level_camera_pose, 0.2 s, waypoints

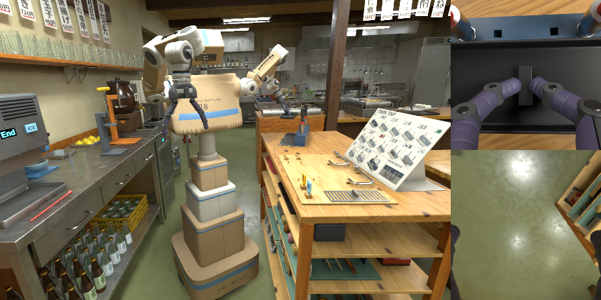R -140 156 764, 0 100 0, 88 0 48, 126, tips 0 -74 146, 0 74 147. L 444 262 1632, 47 86 -19, -40 1 -92, 8, tips 0 12 145, 0 -12 147. Base. Camera 1296, -1 30 95, 100 4 0
R465539441500600500588500548126t500500500i500500500 L611565658547586481460501408008t500500500i500500500 B500500500

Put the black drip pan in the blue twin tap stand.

L611571658545587481460501408000t500480489i500530485
